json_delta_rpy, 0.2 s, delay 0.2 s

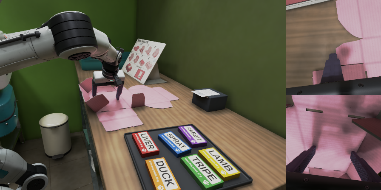R 502 -35 19, 6 47 -88, -99 13 0, 104. L 644 166 16, 27 1 -96, -11 -99 -4, 0. Base. Camera 224 -789 358, 51 78 -37, 85 -53 5

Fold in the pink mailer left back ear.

{"left": {"position": {"x": -1.8, "y": -8.3, "z": 18.4}, "rotation": {"roll": 0.0, "pitch": -0.2, "yaw": -0.1}}}
